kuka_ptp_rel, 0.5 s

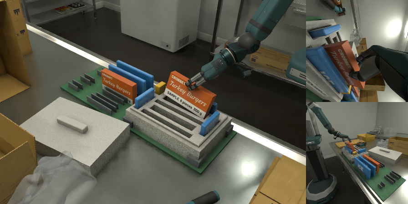R joints -67 30 122 -32 -43, 303 532 183, 57 27 -78, -18 96 20, 22, tips 16 27 124, 22 64 125, 4 65 125. Torso joints 732. Base. Camera -241 1207 745, 60 -53 -60, -65 -76 2

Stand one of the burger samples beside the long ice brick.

PTP_REL {A1 -0.29, A2 1.32, A3 -3.22, A4 5.66, A5 0.01}
GRIP(7.5)
